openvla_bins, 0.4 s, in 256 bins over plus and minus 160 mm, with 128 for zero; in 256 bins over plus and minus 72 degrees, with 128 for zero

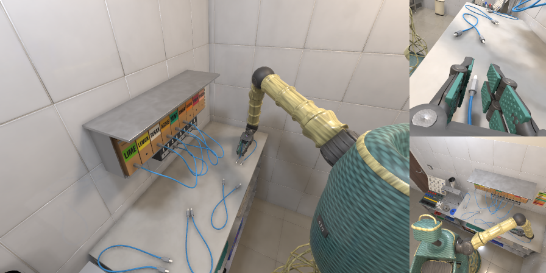R 248 104 1325, -46 78 -43, -86 -27 43, 24. Base. Camera 919, -2 -82 -57

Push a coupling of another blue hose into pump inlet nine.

125 136 127 128 128 128 56 128 128 128
